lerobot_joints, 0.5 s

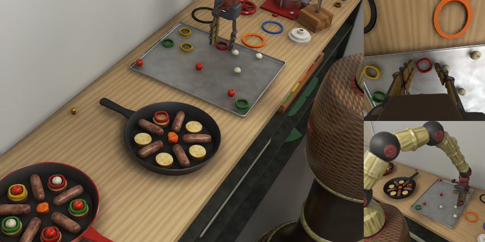R joints 49 46 33 66 1 36 71, 467 -503 30, 0 1 -100, -86 51 0, 62. Torso joints 411. Base. Camera 621 1237 1226, -1 -73 -68, -100 -5 7
{"j1.pos": 49.2, "j2.pos": 45.8, "j3.pos": 32.5, "j4.pos": 66.1, "j5.pos": 0.5, "j6.pos": 35.6, "j7.pos": 71.2, "grip.pos": 47, "t1.pos": 411.1, "forward.pos": 0.0, "left.pos": 0.0, "turn_left.pos": 0.0}

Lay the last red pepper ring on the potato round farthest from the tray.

{"j1.pos": 49.3, "j2.pos": 45.8, "j3.pos": 32.6, "j4.pos": 66.1, "j5.pos": 0.6, "j6.pos": 35.5, "j7.pos": 71.2, "grip.pos": 32, "t1.pos": 411.1, "forward.pos": 0.1, "left.pos": 0.0, "turn_left.pos": 0.0}
